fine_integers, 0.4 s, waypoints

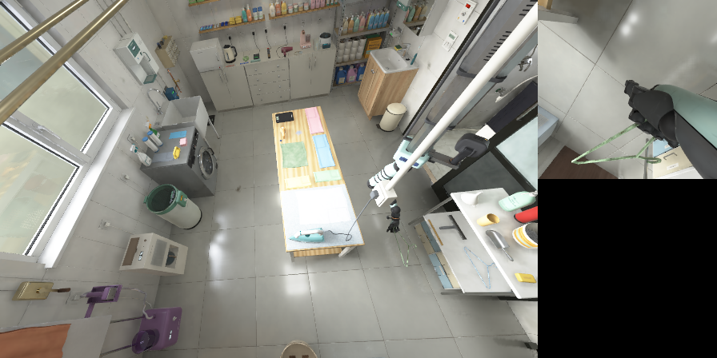R 293 -194 509, 67 -73 -14, -10 11 -99, 0, tips 54 100 78, 22 54 78, 5 52 81, -12 52 76, -29 49 72. Base. Camera -141 -1134 2382, -42 33 -84, 77 62 -14
29329,-19433,50861,-7554,19286,-16667,0,5362,10039,7798,2236,5350,7766,500,5211,8093,-1213,5167,7627,-2919,4893,7151,0,0,0

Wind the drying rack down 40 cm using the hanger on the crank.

29327,-19436,54627,-7538,19275,-16675,0,5362,10043,7796,2230,5325,7798,500,5213,8067,-1208,5141,7665,-2916,4890,7143,5,0,0
